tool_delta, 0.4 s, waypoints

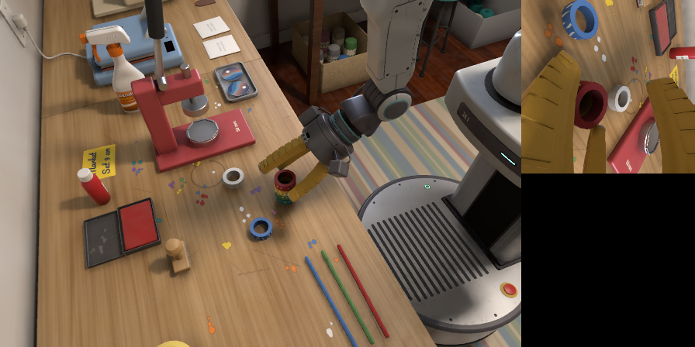R -5 577 428, -76 62 -18, -61 -78 -15, 68. Camera 1409, -5 79 60, 100 7 0

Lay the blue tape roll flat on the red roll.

R503515492502501500501
